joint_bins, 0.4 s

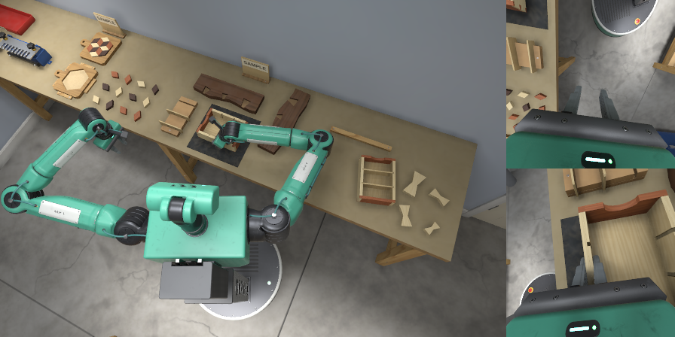R joints 77 31 -89 112 -113 55 20, 547 30 876, 24 52 -82, 90 -43 -1, 12. L joints 134 76 -109 124 -68 104 -67, 410 376 1102, 1 0 -100, -90 44 -1, 36. Torso joints 579. Base. Camera -155 -253 2204, 38 7 -92, 0 -100 -7

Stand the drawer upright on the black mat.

126 127 126 128 122 128 130 0 128 128 128 128 128 128 128 82 128 128 128 128
